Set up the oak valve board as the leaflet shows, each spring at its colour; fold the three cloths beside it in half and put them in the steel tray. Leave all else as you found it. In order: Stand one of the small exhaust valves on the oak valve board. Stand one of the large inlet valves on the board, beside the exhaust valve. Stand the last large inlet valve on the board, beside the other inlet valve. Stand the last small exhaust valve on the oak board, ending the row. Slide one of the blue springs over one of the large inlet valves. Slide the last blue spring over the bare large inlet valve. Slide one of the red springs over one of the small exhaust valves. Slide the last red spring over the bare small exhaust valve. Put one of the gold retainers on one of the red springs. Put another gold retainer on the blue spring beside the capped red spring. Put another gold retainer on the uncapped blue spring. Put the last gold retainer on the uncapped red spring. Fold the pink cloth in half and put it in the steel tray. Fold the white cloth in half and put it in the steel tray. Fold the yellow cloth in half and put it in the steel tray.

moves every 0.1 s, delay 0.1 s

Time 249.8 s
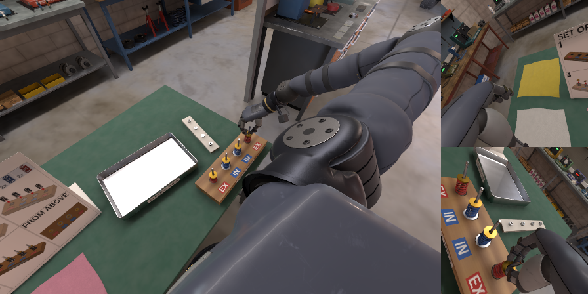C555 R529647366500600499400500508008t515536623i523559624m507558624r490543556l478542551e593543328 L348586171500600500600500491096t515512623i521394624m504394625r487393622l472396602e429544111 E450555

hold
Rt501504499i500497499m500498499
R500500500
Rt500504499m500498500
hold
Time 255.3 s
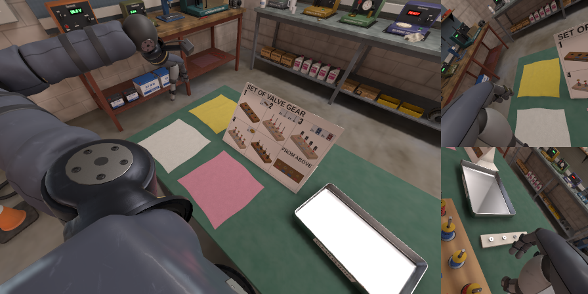C550 R640627188499600500522500598040t515519625i524574626m506574625r490540566l478539560e586540120 L464588384500600500477500403096t515512623i521394624m504394625r487393622l472396602e393546312 E548550

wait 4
Li501500500r500505501
Lm501500500r500528499l501515506
Li502500500m502500500r501560477l505546502
Lr502559452l507563478
Lr504535447l506548454
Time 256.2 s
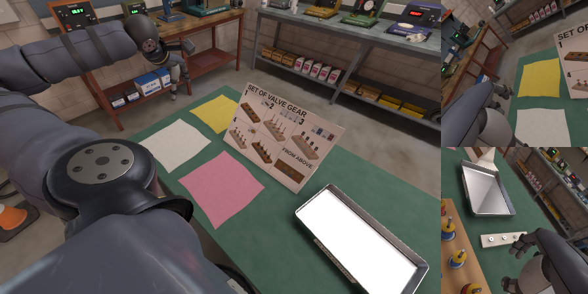C550 R640627188499600500522500598040t515519625i524574626m506574625r490540566l478539560e586540120 L464588384500600500477500403096t515512623i523394624m506394625r490458588l477453595e394546312 E548550

Lr503508467l504520458
Lr500500488l501501479
Ll500499493
R499499502t500494500i500506500m500506500 L502500498t500494501i501510501m500507500l500499497
R496498507500501500500t500491500i500509500m500509500 L507501494500502500500t500488501i501515501m500512500r500500499
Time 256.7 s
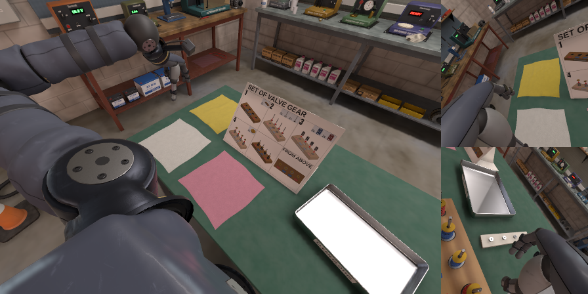C550 R640627189499600500522500598045t515517625i524577626m506577626r490540566l478539560e586540120 L465588383500600500477500403095t515509624i524401625m506398625r490460567l478461560e394546312 E548550

R492496513500502500500 L514503489500504500500t500488501i500514500m500512500
R488494520501503500500 L521504484500505499500t500487500i500511500m500512500
R485493526501504501500 L527505480500506499500t500488500i500505500m500512500
R483492529501505501500 L531505477499507499500t500494500i500506500m500505500
R483492531501506501500 L533505475499507499500t500495500i500503500m500505500
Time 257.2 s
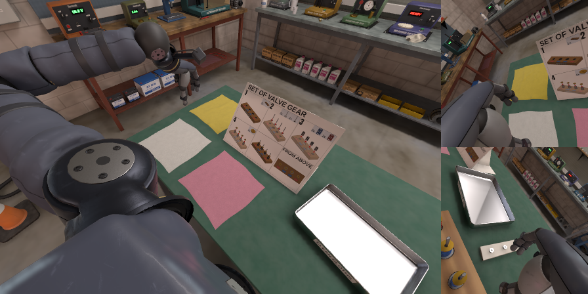C550 R632623202498600501529500596057t515511625i524583626m506583625r490540566l478539560e587537122 L479590373501600499466500406062t515492624i524415625m506414625r490460566l478461560e396547315 E548550

R482491532500506500500 L534506474500508499500t500492500i500504500m500503500l501500499
R481491532501505500500e509495508 L534506473500508499500t500499500i500501500m500502500
R481491532501505501500e510501507 L534506473499508499500t499500500m500501500
R481491532501505502500 L534506474499508499500t500502500
R482492532501506501500 L534506474499508499500
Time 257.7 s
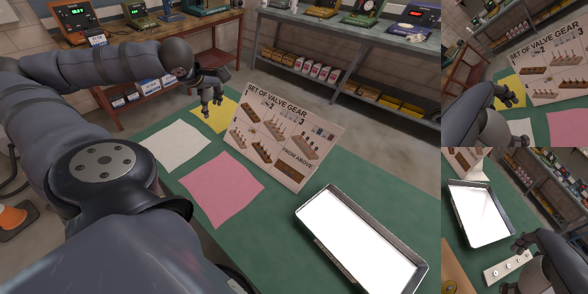C550 R623619218497600502537499593057t515511625i524583626m506583625r490540566l478539560e592538126 L496593359502600499454500411058t515489624i524417625m506416625r490460566l479461559e403550325 E548550

R483491532501506500500 L534505474499508498500
R482491532501506501500 L534506474500507499500
R482491532501505501500 L534506474500507499500
R482492532501505500500 L534506474500508499500
R482491532501506500500 L534506474499508499500
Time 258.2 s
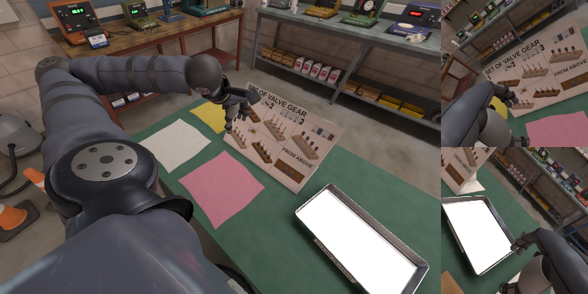C550 R612614237497600504548498588057t515511625i524583626m506583625r490540566l478539560e601559131 L516597343504600498440501420057t515489624i524417625m506416625r490460566l479461559e418556339 E548550

R482491532501505501500 L533506474499508499500e536509522
R482491531500505501500 L533506474500508499500e539509520
R481492531500505500500 L534505474500508499500
R481492532501505500500 L534506474499508499500
R481491532501505501500 L533506474499508498500
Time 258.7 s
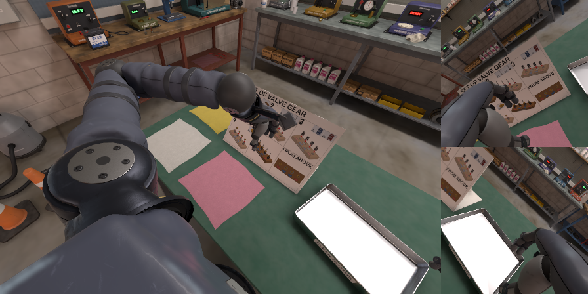C550 R603609253496600506556497583057t515511625i524583626m506583625r490540566l478539560e609585154 L533599331505600496430501429057t515489624i524417625m506416625r490460566l479461559e440562350 E548550

R481491532500505501500 L533506473500508498500
R482491531500505500500 L533506474500508499500
R483492530501505500500 L532506475500507499500
R485493526501504500500 L528505478500506499500
R487494521500503500500 L522503482499505499500e527503500
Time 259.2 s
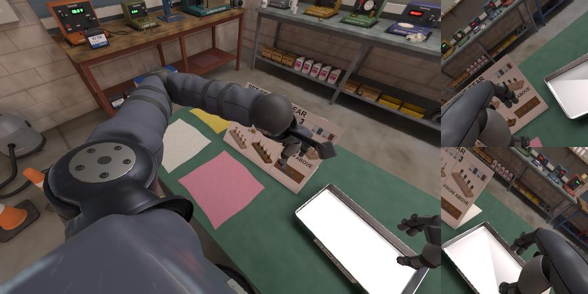C550 R593604270496600507564497577057t515511625i524583626m506583625r490540566l478539560e613594182 L552603316507600495420502440057t515489624i524417625m506416625r490460566l479461559e464569353 E548550

R490495515500503500500 L516502487499504499500
R493497509 L509501492
L503501496500501500500
hold
hold
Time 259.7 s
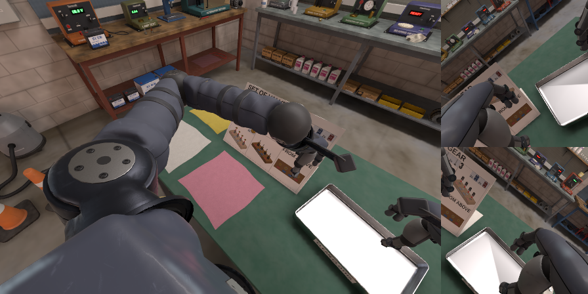C550 R591604274496600507565497576057t515511625i524583626m506583625r490540566l478539560e612595190 L556604313507600494418502442057t515489624i524417625m506416625r490460566l479461559e470570352 E548550

hold
R500500500e504493497
Re510481494 L500500500
Re514472492
Re514469492
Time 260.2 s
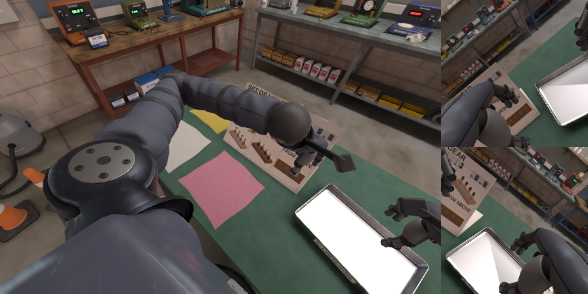C550 R591604274496600507565497576057t515511625i524583626m506583625r490540566l478539560e616588188 L556604313507600494418502442057t515489624i524417625m506416625r490460566l479461559e470570352 E548550

Re512469492
R500499500500500501500e510469493
Re509470494
R500500500e507472496
Re504483497
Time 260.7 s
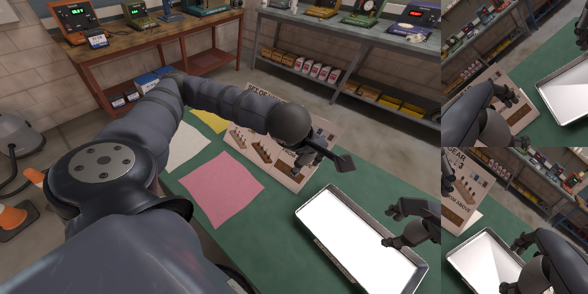C550 R591604274495600507565497576057t515511625i524583626m506583625r490540566l478539560e621572185 L556604313507600494418502442057t515489624i524417625m506416625r490460566l479461559e470570352 E548550

hold
hold
hold
B500500498
B500500492
B500500484
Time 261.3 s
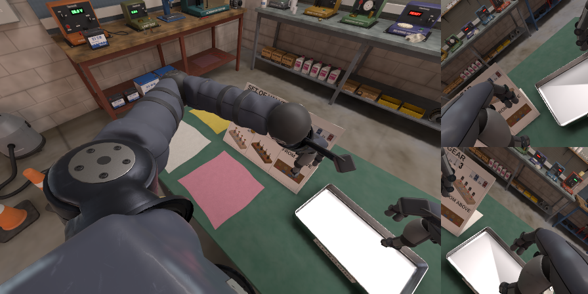C550 R591604274495600507565498576057t515511625i524583626m506583625r490540566l478539560e622570185 L556604313507600494418502442057t515489624i524417625m506416625r490460566l479461559e470570352 E548550

B500500475
R501500498 B500500467
B500500460
L501500499 B500500454
B500500448
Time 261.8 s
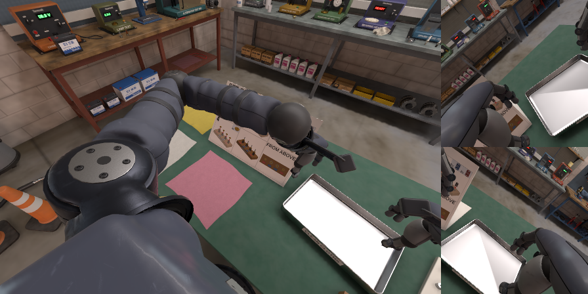C550 R591604274495600507565498576057t515511625i524583626m506583625r490540566l478539560e622571184 L556604313507600494418502442057t515489624i524417625m506416625r490460566l479461559e470570352 E548550

B500500441
B500500436
B500500431
L501499498 B500500427
R500500499 B500500423
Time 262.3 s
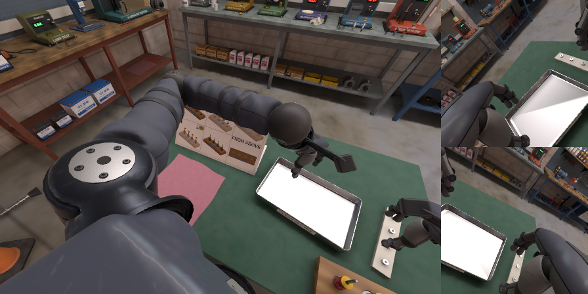C550 R591604274495600507565498576057t515511625i524583626m506583625r490540566l478539560e622570188 L556604312507600494418502442057t515489624i524417625m506416625r490460566l479461559e466570352 E548550

B500500421
R500499499 B500500419
B500500418
B499500418
B499500418
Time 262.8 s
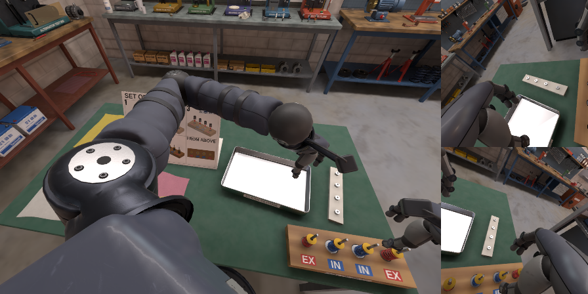C550 R591604273495600507565498576057t515511625i524583626m506583625r490540566l478539560e621570184 L556604312507600494418502442057t515489624i524417625m506416625r490460566l479461559e470570352 E548550

B500500419
B500500421
R500500500500501500500 B500500424
B500500428
R499500500 L499500500 B500500432
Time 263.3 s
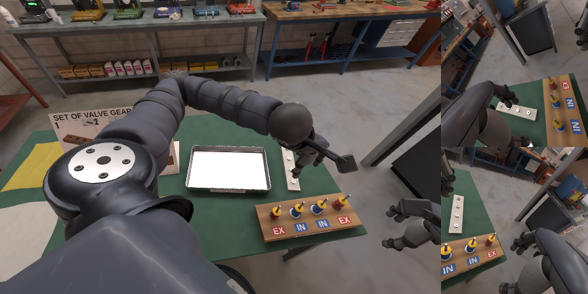C550 R591604273495600508566498575057t515511625i524583626m506583625r490540566l478539560e621570184 L556604312507600494418502442057t515489624i524417625m506416625r490460566l479461559e470570352 E548550

B500500437
B500500443
B500500449
L499500501 B500500455
R499500501 B500500462
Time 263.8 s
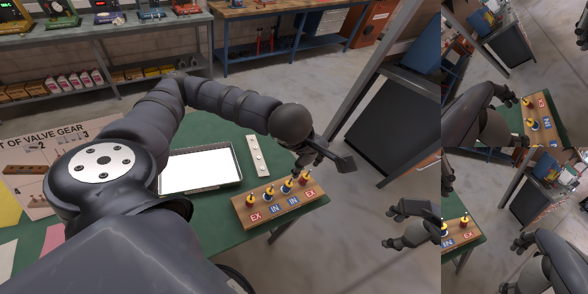C550 R591604273495600508566498575057t515511625i524583626m506583625r490540566l478539560e621571185 L556604313507600494418502442057t515489624i524417625m506416625r490460566l479461559e470570352 E548550

B500500470
B500500478
R499500501500499500500 B500500486
L498500501 B500500494
B496500499
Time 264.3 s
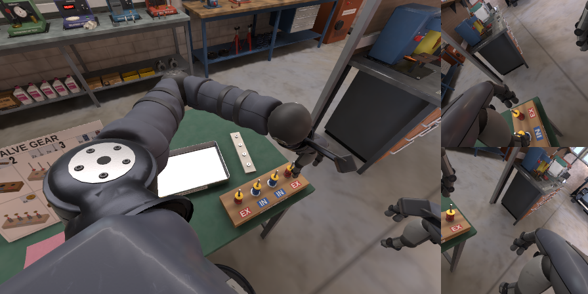C550 R591604274495600508565498576057t515511625i524583626m506583625r490540566l478539560e621571185 L555604313507600494418502442057t515489624i524417625m506416625r490460566l479461559e470570353 E548550

B487500500
B476500500
B465500500
B456500499
B449500499
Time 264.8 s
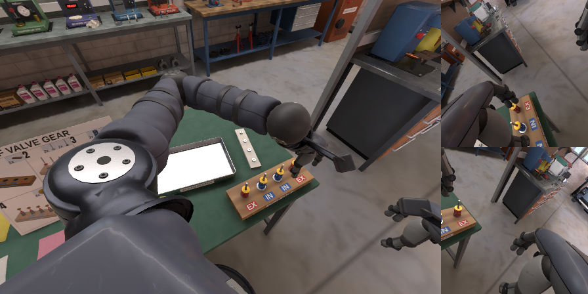C550 R591604274495600507565498576057t515511625i524583626m506583625r490540566l478539560e621571184 L555604313507600494418502442057t515489624i524417625m506416625r490460566l479461559e469570352 E548550

B443500499
L500500500 B438500500
B435500500
R499499499 B433500500
B434500499
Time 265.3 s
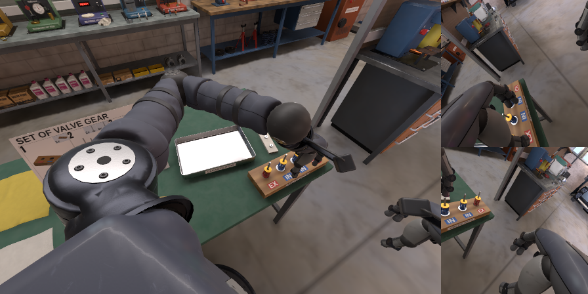C550 R591604274495600508565498576057t515511625i524583626m506583625r490540566l478539560e624571187 L556604313507600494418502442057t515489624i524417625m506416625r490460566l479461559e473570355 E548550

B437500499
B442500499
B448500500
L502501501500500500500 B456500500
B465500500
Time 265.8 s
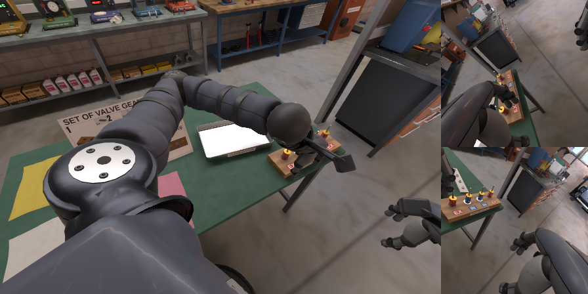C550 R591604274495600508565497576057t515511625i524583626m506583625r490540566l478539560e622571185 L556604313507600495418503442057t515489624i524417625m506416625r490460566l479461559e470570353 E548550

B475500500
B486500500
B495500501
B500500506
B501500515
